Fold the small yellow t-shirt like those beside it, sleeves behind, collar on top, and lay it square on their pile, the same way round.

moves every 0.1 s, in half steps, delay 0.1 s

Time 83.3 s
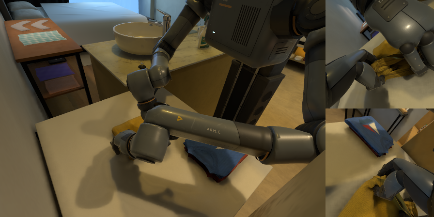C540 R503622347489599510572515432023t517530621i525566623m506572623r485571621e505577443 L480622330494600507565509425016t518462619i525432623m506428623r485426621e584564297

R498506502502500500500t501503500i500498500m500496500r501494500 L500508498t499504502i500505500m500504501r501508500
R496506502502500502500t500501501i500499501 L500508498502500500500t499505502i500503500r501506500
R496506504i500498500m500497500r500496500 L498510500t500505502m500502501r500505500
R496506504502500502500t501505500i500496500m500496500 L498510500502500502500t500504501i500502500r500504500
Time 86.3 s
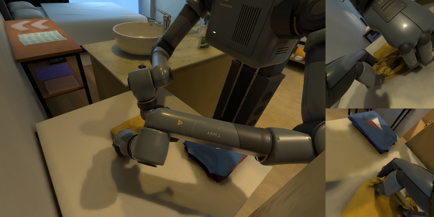C540 R500622349483597516571523433007t517536622i525559624m506560624r487556621e503575442 L479622332489599513565517426004t517462622i525442624m506442624r487448621e585565299

R496492502e502484502 L498494500e502486502
R496474502r500498500e502466502 L498474500m500508497e502468502
R498458502i499483494m500491496e500456502 L498458500i499517493e502456500
R502448502e498456502 L500448500t504476489m500509496r500501500e502454498
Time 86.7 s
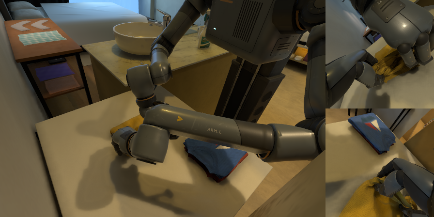C540 R500619350483597516571523433007t517536622i525559624m506559624r487555622e503572442 L478618331490599513565516426003t516462622i525442625m506442624r487448621e585562299

R502448500r500498499e498458500 L500448500e502456498
R500460500t503525489m500491496r500497499e500460500 L500458500e502460500
R500476500e504464500 L500476500e500466504
Le500482504
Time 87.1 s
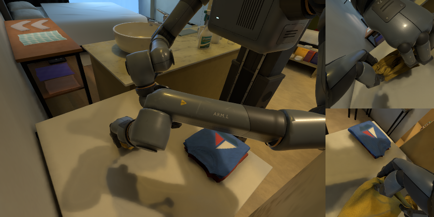C540 R500609350483597516571523433007t517536622i525558625m506559624r487554622e503563442 L479608331490599512565516425003t517462622i524442625m506442624r487449621e585553298

hold
Ri499483493 L500502500
hold
hold
hold
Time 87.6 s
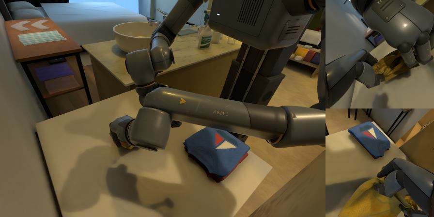C540 R500608350483597516571523433007t517535622i525558625m506559624r487554622e504561442 L479608332490599513565516425003t517462622i524442625m506442624r487449621e584550299

R500500500
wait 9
R500498500 L500498500
R500488500e500488500 L500488500e502488498
R500472500e500474500 L500474500e502472498
R502460500e500462500 L500460500e502462500
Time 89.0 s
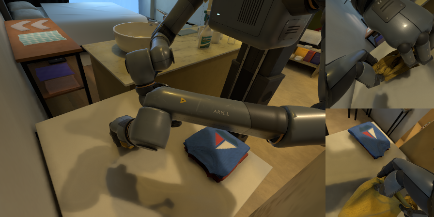C540 R500607350483597516571523433007t517536622i525558625m506559624r487554622e503560442 L478607331490599513565516426003t517462622i524442625m506442624r487449621e585550299

R502450502e498456500 L500448502e502456498
R500448502e498456500 L500446502e502454498
R500454500e498456500 L500454500e502456498
R500460500e500460500 L500462500e502460500
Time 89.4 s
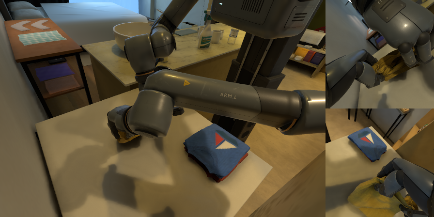C540 R500597350483597516571523433007t517535622i525558625m506559624r487554622e503551442 L478597332490599512565516425003t517462622i524442625m506442624r487449621e585540298

R500462500e500460500 L500462500e502462500
R500460500e500460500 L500460500e502460500
R500460500e500458500 L500460500e502458500
R500460500e500458500 L500460500e502458500
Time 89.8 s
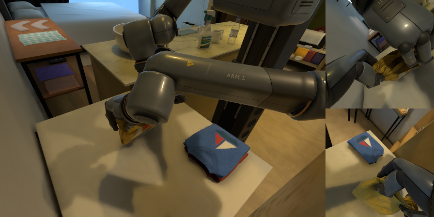C540 R500588350483597516571523433007t517535622i525558625m506559624r487554622e503542442 L478588331490599513565516426003t517462622i524442625m506442624r487449621e585532298

R502460500e500460500 L500460500e502460500
R500468500e502462500 L500468500e500462502
R500482502e504472500 L500482500e500474504
Le502488502
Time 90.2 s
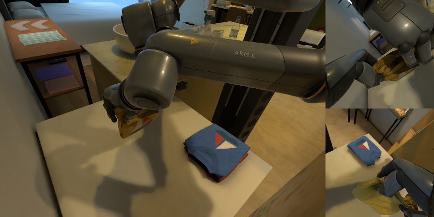C540 R500580350483597516571523433007t517535622i525558625m506559624r487554622e503533442 L478580331490599512565516426003t517462622i524442625m506442624r487449621e585523298

hold
hold
L500498500
hold
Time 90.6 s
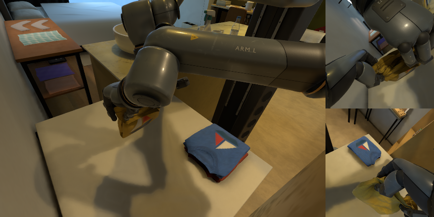C540 R500580350483597516571523433007t517535622i525558625m506559624r487554622e504532442 L478580331490599513565516426003t517462622i524442625m506442624r487449621e585522299

hold
hold
hold
hold
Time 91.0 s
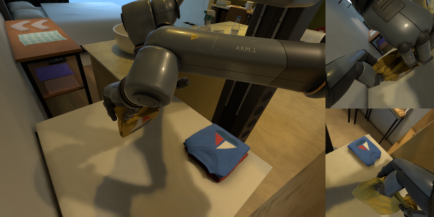C540 R500580350483597516571523433007t517535622i525558625m506559624r487554622e504532442 L479580332490599513565516425003t517462622i524442625m506442624r487449621e585522299

hold
hold
hold
hold
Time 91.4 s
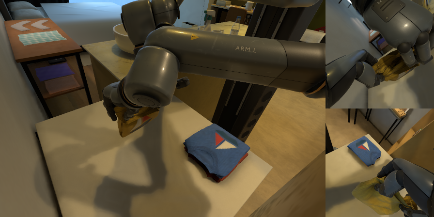C540 R500580350483597516571523433007t517535622i525558625m506559624r487554622e504532442 L479580331490599513565516425003t517462622i524442625m506442624r487449621e585522299

hold
hold
hold
hold
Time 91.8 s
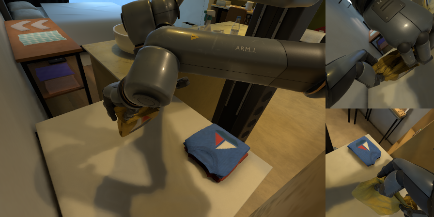C540 R500580350483597516571523433007t517535622i525558625m506559624r487554622e504532442 L479580331490599513565516425003t517462622i524442625m506442624r487449621e585522299

R502500502500498500500 L504498502500498500500
R504498506498496500500 L506498502498496500500
R507498510498492500500 L510500505498492500500
R509498515498490498500 L516500507498490498500
